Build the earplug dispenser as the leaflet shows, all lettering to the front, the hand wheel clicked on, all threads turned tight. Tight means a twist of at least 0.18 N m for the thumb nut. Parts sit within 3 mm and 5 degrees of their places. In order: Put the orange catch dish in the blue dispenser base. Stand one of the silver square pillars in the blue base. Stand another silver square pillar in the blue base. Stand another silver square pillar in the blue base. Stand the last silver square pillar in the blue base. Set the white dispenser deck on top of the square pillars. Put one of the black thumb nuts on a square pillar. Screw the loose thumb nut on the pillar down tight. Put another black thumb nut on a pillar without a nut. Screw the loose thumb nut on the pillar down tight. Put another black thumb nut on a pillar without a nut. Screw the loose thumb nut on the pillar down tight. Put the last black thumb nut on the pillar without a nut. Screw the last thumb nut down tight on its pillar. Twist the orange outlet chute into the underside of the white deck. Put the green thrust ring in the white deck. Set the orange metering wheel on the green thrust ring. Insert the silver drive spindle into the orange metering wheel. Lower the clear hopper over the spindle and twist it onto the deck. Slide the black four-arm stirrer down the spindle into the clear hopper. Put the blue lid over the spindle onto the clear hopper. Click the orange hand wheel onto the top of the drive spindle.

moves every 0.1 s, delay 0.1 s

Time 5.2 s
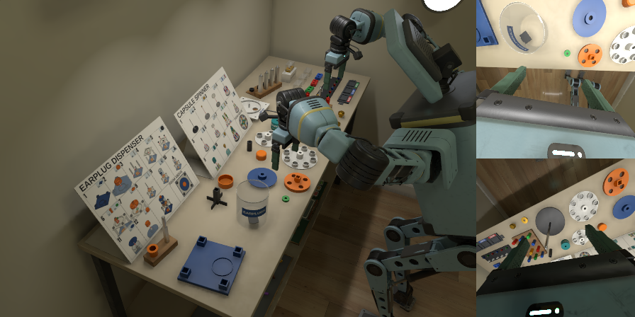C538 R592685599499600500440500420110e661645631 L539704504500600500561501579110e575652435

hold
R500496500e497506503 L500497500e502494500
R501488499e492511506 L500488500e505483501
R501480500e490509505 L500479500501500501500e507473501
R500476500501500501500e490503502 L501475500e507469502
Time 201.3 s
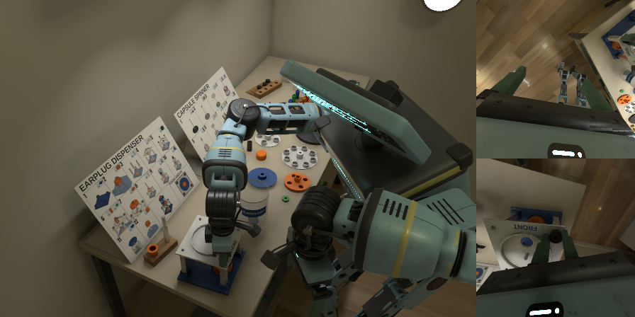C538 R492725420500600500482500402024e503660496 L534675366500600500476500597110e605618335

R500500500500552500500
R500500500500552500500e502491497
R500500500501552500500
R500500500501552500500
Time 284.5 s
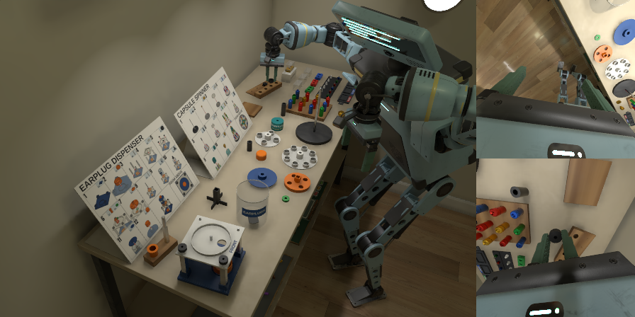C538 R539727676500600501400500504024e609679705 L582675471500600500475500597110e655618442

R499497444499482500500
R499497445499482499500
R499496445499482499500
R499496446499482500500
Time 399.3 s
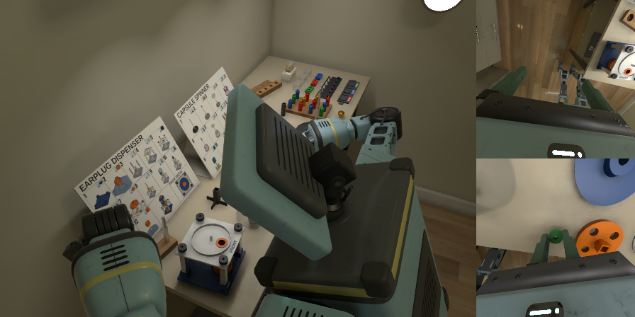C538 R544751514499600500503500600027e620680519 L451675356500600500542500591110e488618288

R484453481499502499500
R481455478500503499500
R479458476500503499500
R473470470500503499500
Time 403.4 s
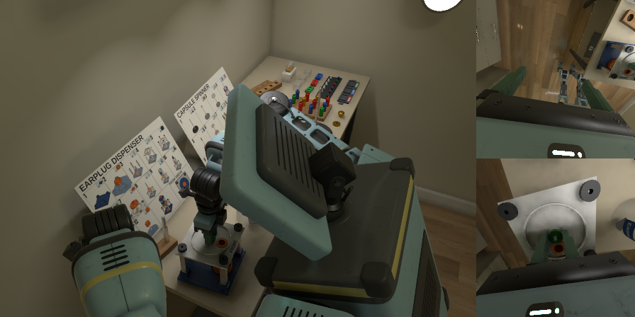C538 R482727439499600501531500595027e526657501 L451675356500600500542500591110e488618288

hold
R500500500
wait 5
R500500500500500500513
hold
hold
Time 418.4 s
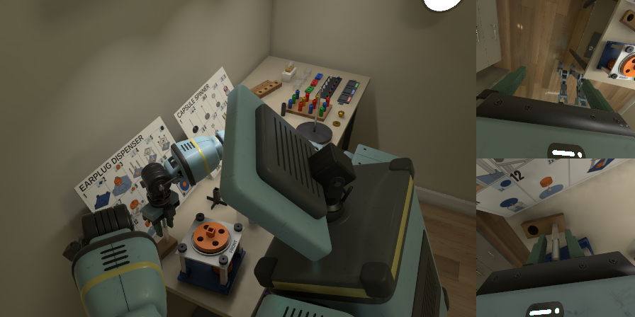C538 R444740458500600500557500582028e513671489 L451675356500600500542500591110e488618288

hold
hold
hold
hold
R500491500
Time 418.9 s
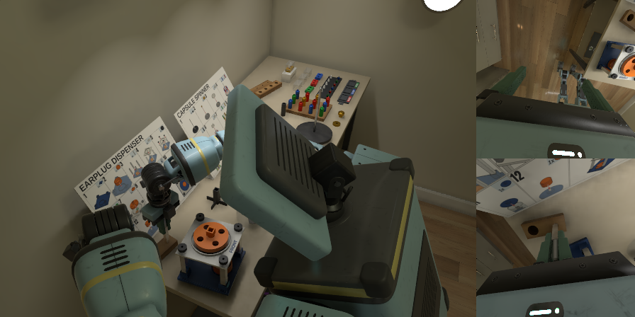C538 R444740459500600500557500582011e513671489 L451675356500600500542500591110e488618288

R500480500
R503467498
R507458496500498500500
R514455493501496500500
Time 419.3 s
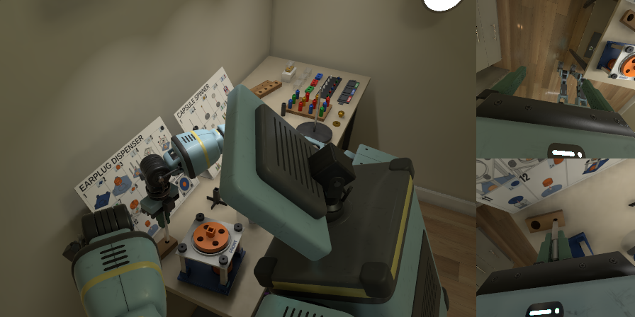C538 R445727458500600500557500583011e515664490 L451675356500600500542500591110e488618288

R520457490500495500500
R525461487500495499500
R528462486500494499500
R531465484500493499500e514476507
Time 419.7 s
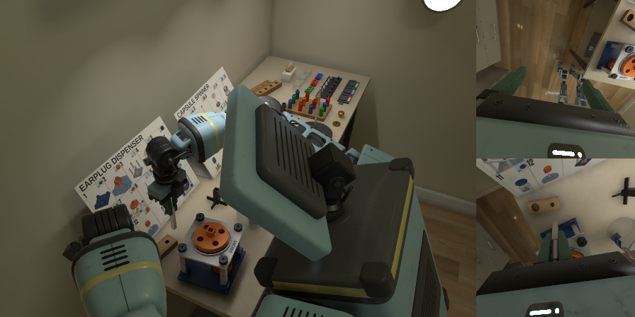C538 R454712453500600501551500586011e519657493 L451675356500600500542500591110e488618288

R532467483500493500500
R534469482500493500500
R535472481499492499500
R535479482499492499500
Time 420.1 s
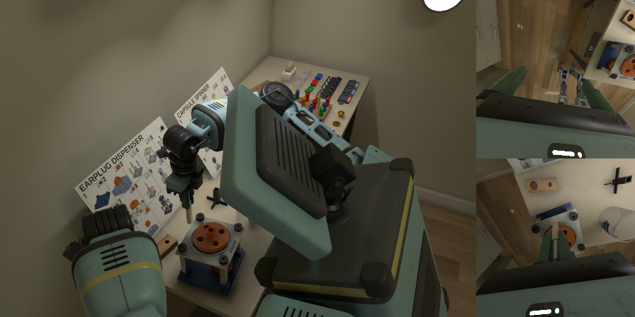C538 R470696445499600501540500592011e527645497 L451675356500600500542500591110e488618288

R533488483500493499500
R525496487500494499500
R516500491
R507501496
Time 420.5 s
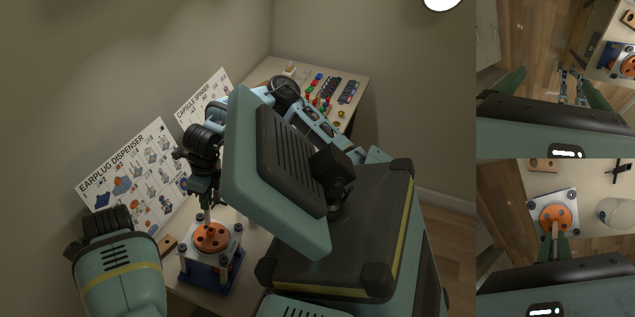C538 R481693440500600501532499595011e530643499 L451675356500600500542500591110e488618288

R502500499500499500500
hold
hold
R500504500500501501500
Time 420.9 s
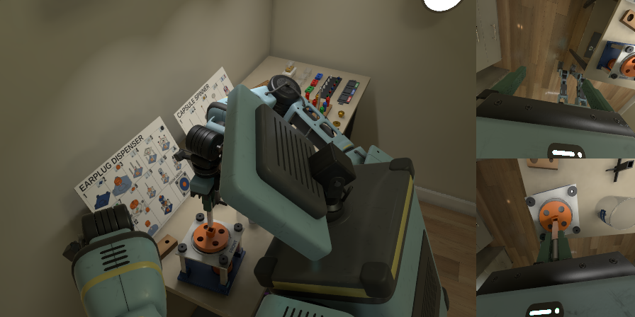C538 R482694439500600501531499595011e530643499 L451675356500600500542500591110e488618288

R501508499
R501509500
R500508500
R500505500
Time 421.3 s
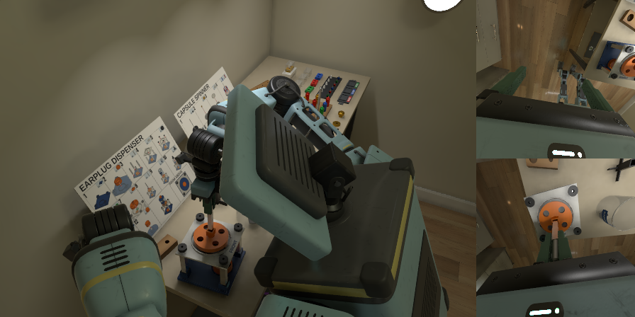C538 R482697439499600501532500595011e530644500 L451675356500600500542500591110e488618288

hold
hold
R500500500
R500502500
R500504500e501498500
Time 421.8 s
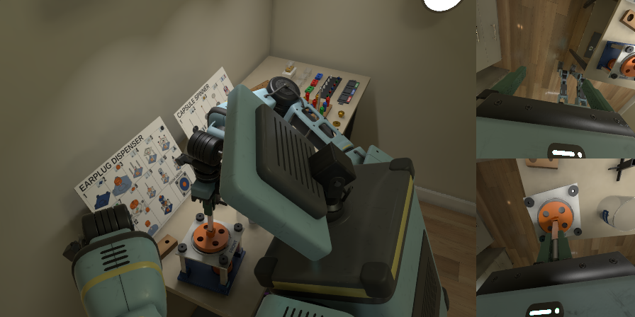C538 R482698439499600501532500595011e530645500 L451675356500600500542500591110e488618288

R500506500
R500505500
R500506500
R500506500
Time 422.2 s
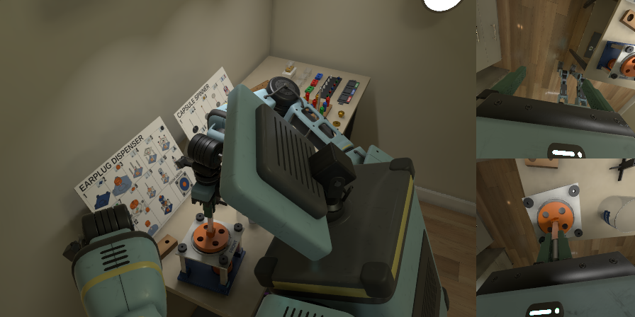C538 R482700439499600501532500595011e530645500 L451675356500600500542500591110e488618288

R500506500
R500505500
R500505500
R500504500
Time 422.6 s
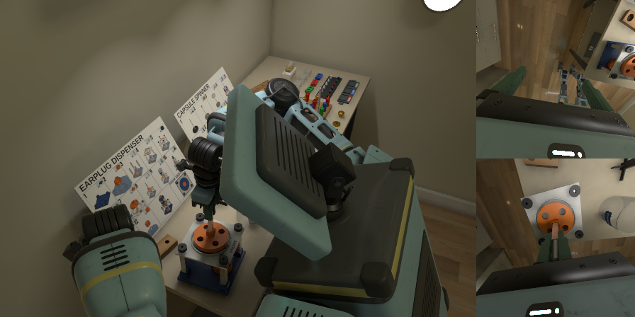C538 R482702439499600501532500595011e529646500 L451675356500600500542500591110e488618288

R500500500
hold
hold
hold
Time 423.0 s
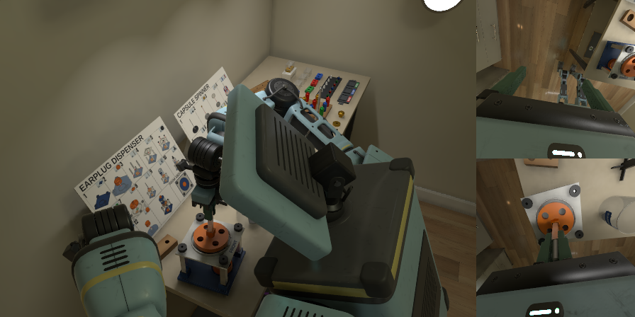C538 R482702439499600501532500595011e529646500 L451675356500600500542500591110e488618288

hold
hold
R500500500500500500513
hold
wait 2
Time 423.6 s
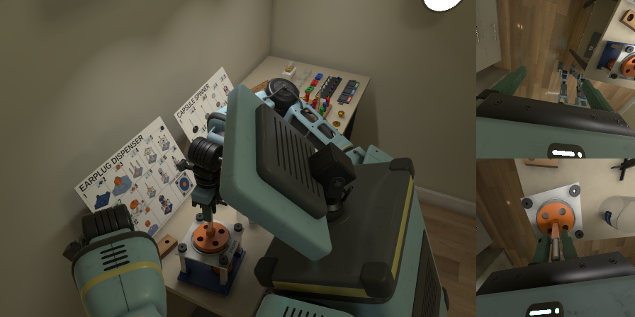C538 R482702439499600501532500595024e529646500 L451675356500600500542500591110e488618288

hold
hold
R500490500
R500478500
R500464500
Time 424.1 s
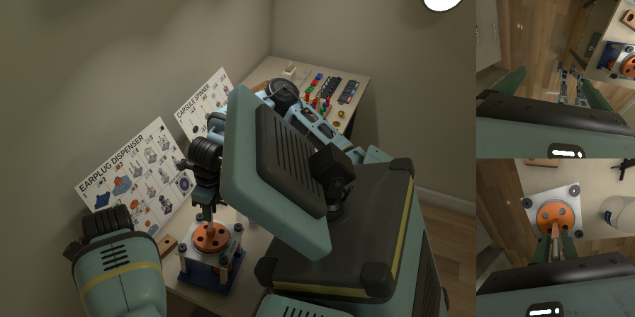C538 R482699439499600500532500595024e530644500 L451675356500600500542500591110e488618288

R501456501499500500504
R505459509
R510471518500499499506
R516490530
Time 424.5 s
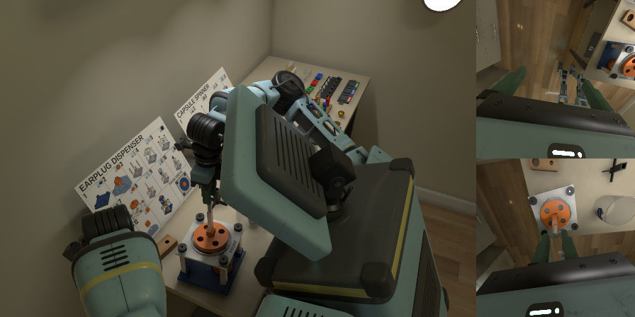C538 R483684441499600500532501595024e533639499 L451675356500600500542500591110e488618288

R520508539500498499500e530509528
R522521541
R521526539500498500500
R520529538500498500500
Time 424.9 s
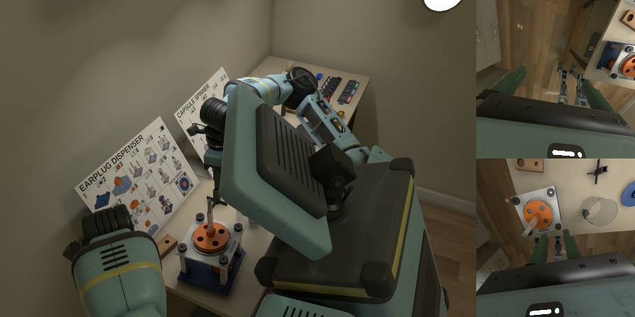C538 R491685456500600500530500596030e544642510 L451675356500600500542500591110e488618288

R520528538500498499500
R521529538
R521528538500498500500
R520528538e537520514
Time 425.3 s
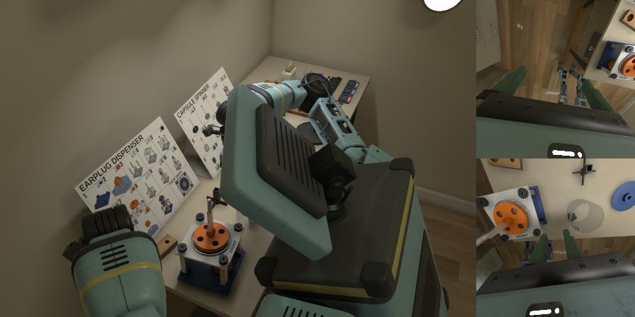C538 R499698472500600499527501596030e559653521 L451675356500600500542500591110e488618288

R520528539500498500500e538518511
R520528538
R520528537501498500500
R520527536
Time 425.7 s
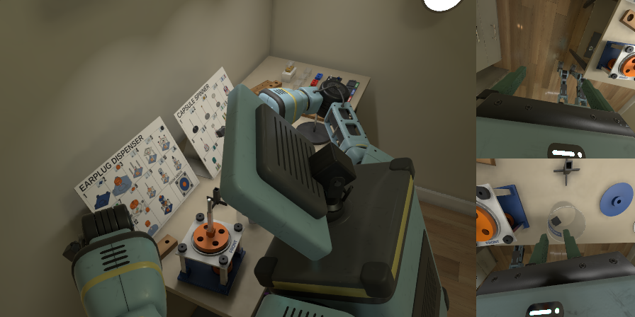C538 R509711491500600499524501597030e579664527 L451675356500600500542500591110e488618288

R517523532500499500500
R512517523500499500500
R508511515
R504505507
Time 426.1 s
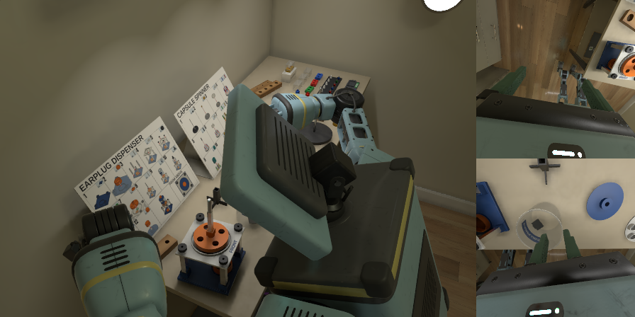C538 R515720503500600499522501598030e589669527 L451675356500600500542500591110e488618288

hold
hold
R500508501
R500516502
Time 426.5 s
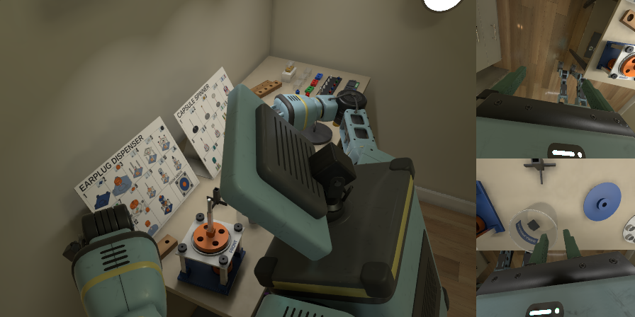C538 R516721504500600500522500598030e590670527 L451675356500600500542500591110e488618288

R500521501
R500522501501500500500
R500523500
R500522500e497503500
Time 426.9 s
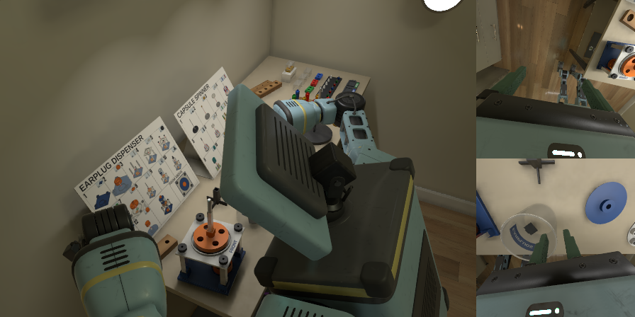C538 R516731505500600500522500598030e589672528 L451675356500600500542500591110e488618288

R500518500e498501500
R500514500
R501508500
hold
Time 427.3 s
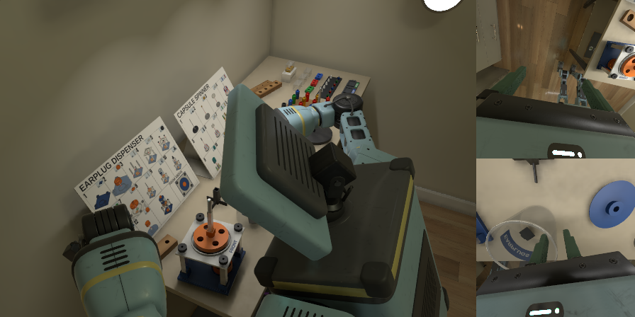C538 R516737505500600501522499598030e589673528 L451675356500600500542500591110e488618288

hold
R500500500500500500470
hold
hold
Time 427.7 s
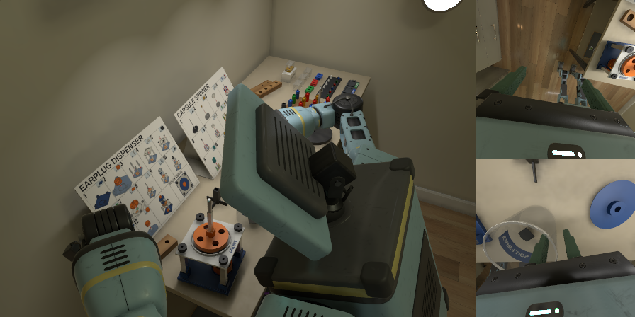C538 R516738505500600500522500598017e589673528 L451675356500600500542500591110e488618288

hold
hold
hold
R500489500
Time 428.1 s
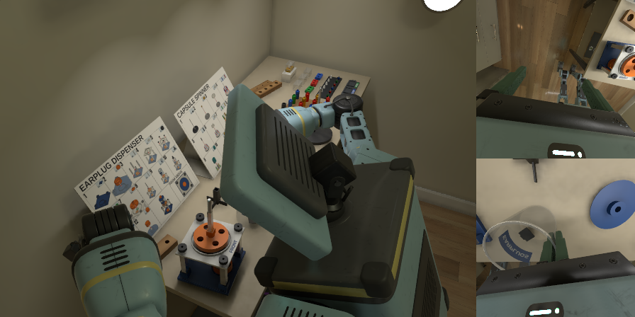C538 R516738505500600500522500598003e589673528 L451675356500600500542500591110e488618288

R500476500
R499461500
R499450499
R499445499499499500500
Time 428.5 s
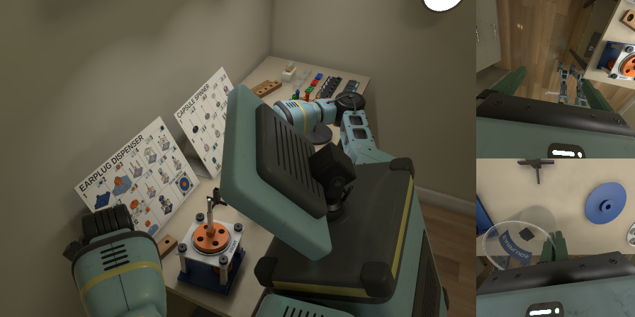C538 R516723505500600501522499598003e590670527 L451675356500600500542500591110e488618288

R497446496499498500500e494482498
R489452486500493499500
R481456477500487499500
R476460471500483500500
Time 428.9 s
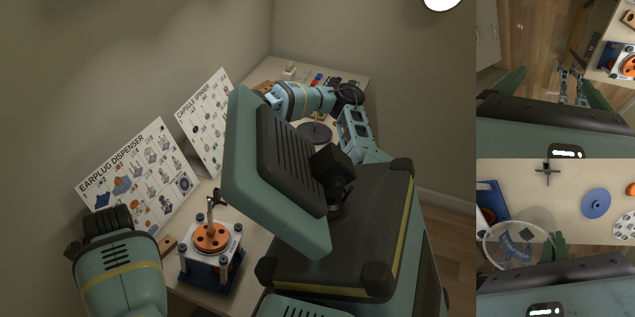C538 R513704501500600500514499599003e586664527 L451675356500600500542500591110e488618288

R475462469499483501500
R475463468499483500500e463474489
R475463469500482500500
R475463469500482500500
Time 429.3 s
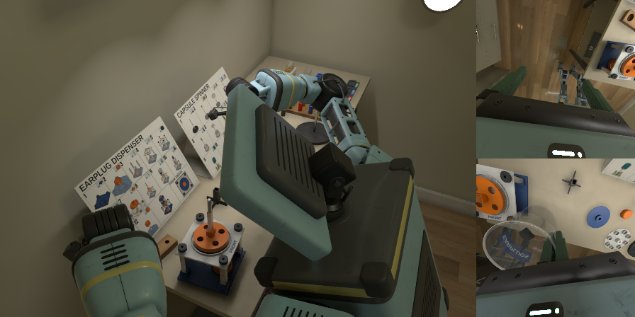C538 R503687487501600500488500599003e570654524 L451675356500600500542500591110e488618288

R475463468499483500500
R475463468499483500500
R475463469500482501500
R475466468500482501500
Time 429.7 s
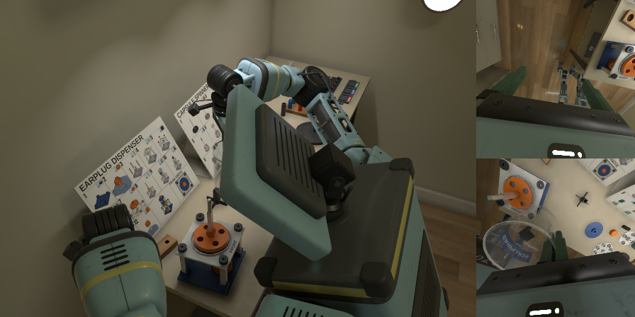C538 R492671474501600500462500593003e554644515 L451675356500600500542500591110e488618288

R474470467499482500500e469478470
R474478467499481500500e475475468
R474487467500481501500e476482470
R475496469500483501500e475493474
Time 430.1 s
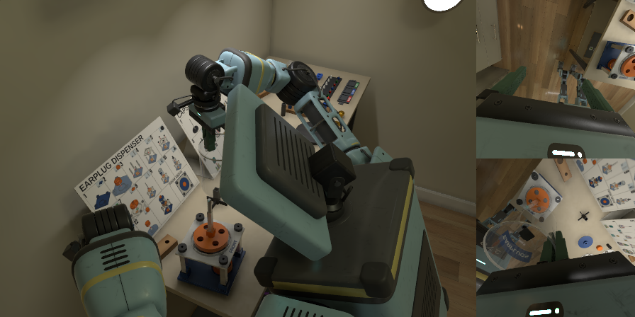C538 R480659457500600500435500576003e538633499 L451675356500600500542500591110e488618288

R477501472500484500500
R483503479500488500500
R490502486499492500500
R496500494
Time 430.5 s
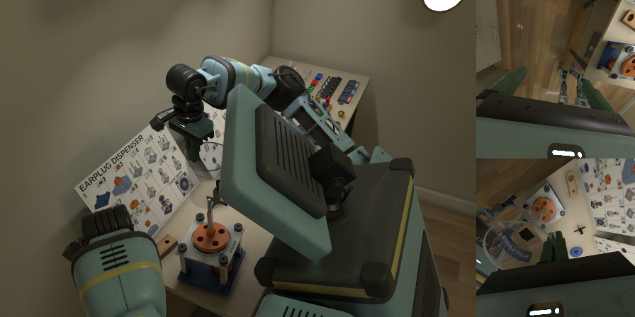C538 R472660448500600500422500563003e530632491 L451675356500600500542500591110e488618288

R499500499
hold
R500500500
R500501500
R500508501
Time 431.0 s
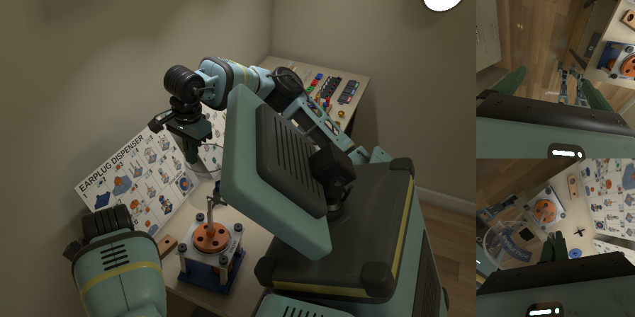C538 R472660447500600500422500562003e529633491 L451675356500600500542500591110e488618288

R499518502500501500500
R499531502
R499542501500501500500
R500547500
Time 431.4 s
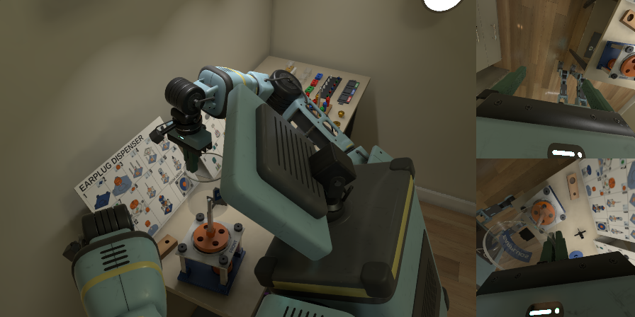C538 R471673448500600500423500563003e529639495 L451675356500600500542500591110e488618288

R500546500e499518511
R500543500
R501537500
R501528500
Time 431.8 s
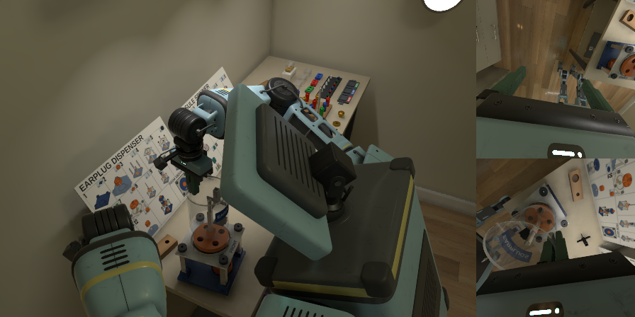C538 R471690448500600500423500564003e528645498 L451675356500600500542500591110e488618288

R500518500
R500508499
hold
hold
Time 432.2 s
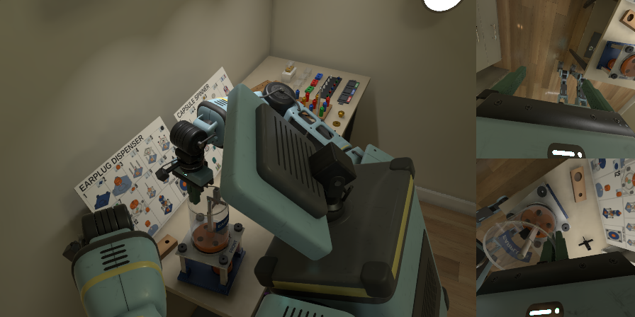C538 R471697448500600500423500563003e528649500 L451675356500600500542500591110e488618288

hold
R500500500
R501503500
R501505500
R501505500
R501505500
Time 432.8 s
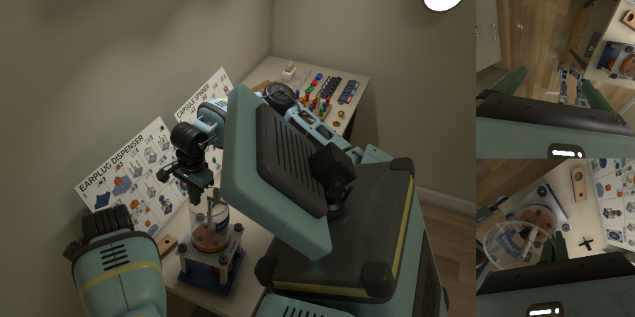C538 R471698448500600500423500563003e528650500 L451675356500600500542500591110e488618288

R501505500
R500506500
R500506500
R500505500
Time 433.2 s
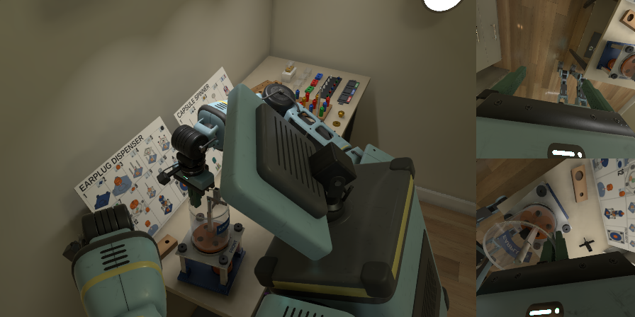C538 R472701448500600500423500563003e527651501 L451675356500600500542500591110e488618288

R500505500
R500505500
R500505500
R500505500
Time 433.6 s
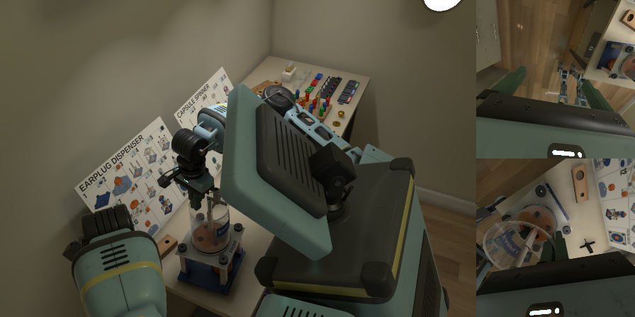C538 R472703448500600500423500563003e527652501 L451675356500600500542500591110e488618288

R500506500
R500506499
R500505499
hold
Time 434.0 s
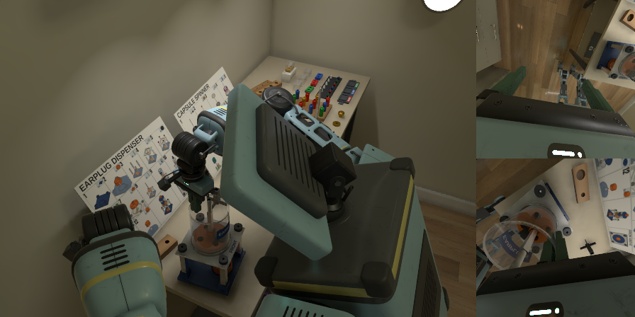C538 R472706448500600500423500563003e527653501 L451675356500600500542500591110e488618288

R500503500500500500500
hold
R500500500
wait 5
R500500500500500500512
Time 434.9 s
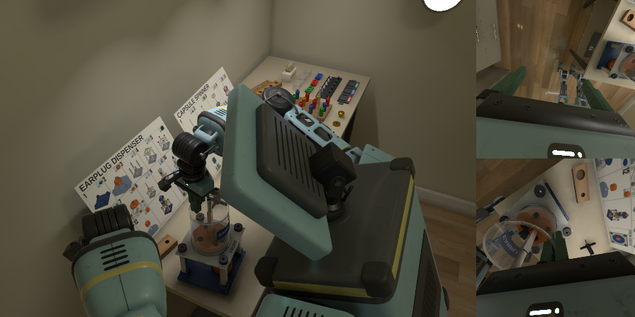C538 R472706448500600500423500563003e527653501 L451675356500600500542500591110e488618288

hold
hold
hold
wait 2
R500490500
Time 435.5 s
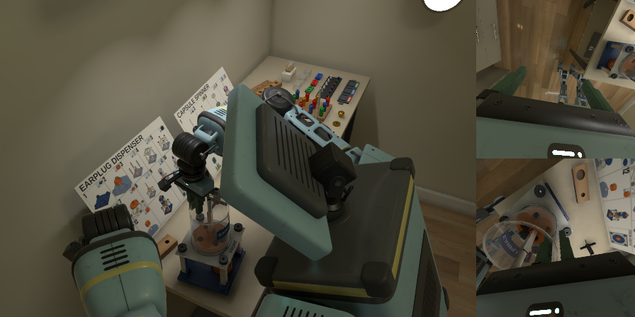C538 R472706448500600500423500563015e527653501 L451675356500600500542500591110e488618288

R500477500
R500462500
R501456503500499500525
R504472520500497500500
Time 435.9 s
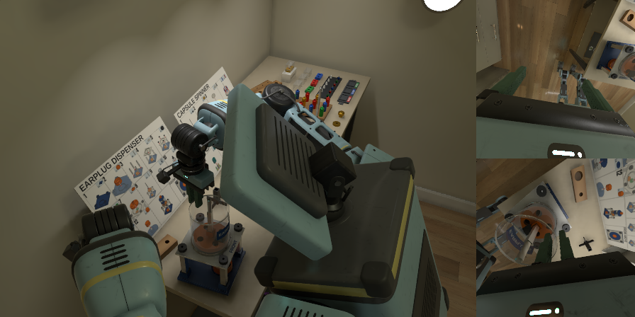C538 R472694448500600500423500563016e528647500 L451675356500600500542500591110e488618288

R507494539500496500500
R509512548500495499500
R509521546500495499500e525513524
R508529541500495500500
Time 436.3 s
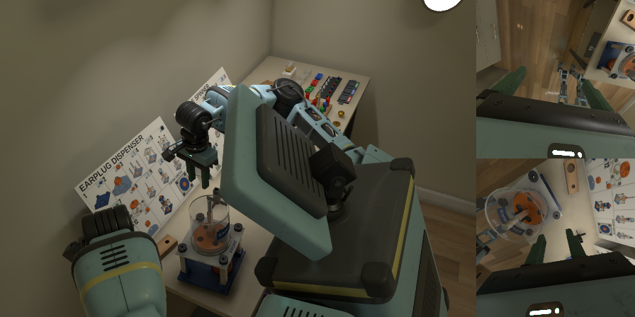C538 R474692464500600500419500558040e538651509 L451675356500600500542500591110e488618288

R507534538500496500500
R507538537500496500500
R506538537500496500500
R507538537500495500500
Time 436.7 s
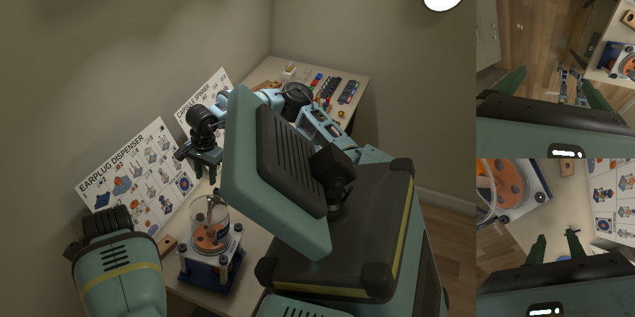C538 R477705479500600500416500553040e544658516 L451675356500600500542500591110e488618288

R507538537500496500500
R507538537501496500500
R507538537501496500500e516515508
R507535535500496500500e516514507
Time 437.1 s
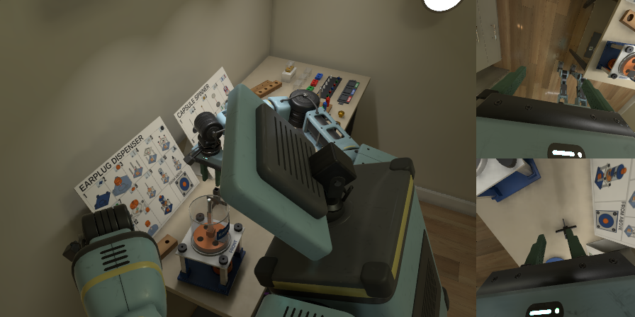C538 R480724497500600500412500547040e554668522 L451675356500600500542500591110e488618288

R506531531500496500500e512512505
R504524524
R502515515500499501500
R502507507
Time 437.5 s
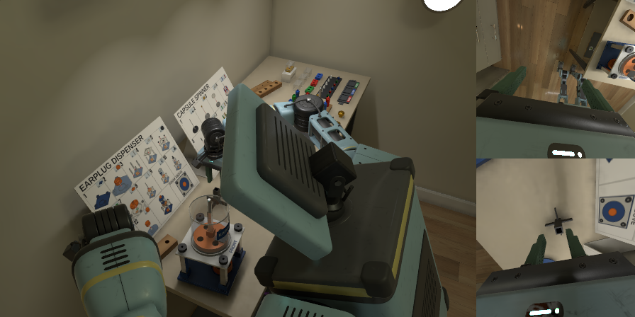C538 R482736509500600500410500543040e557673523 L451675356500600500542500591110e488618288

R501502502
hold
hold
R498507499500499499500
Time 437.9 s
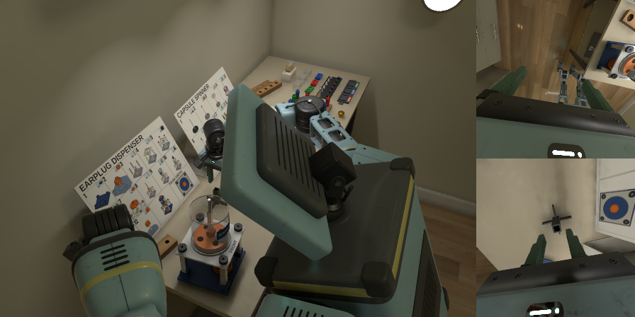C538 R482737510500600500410500543040e558673524 L451675356500600500542500591110e488618288

R497515499500498499500
R498521499
R499522499
R499519500
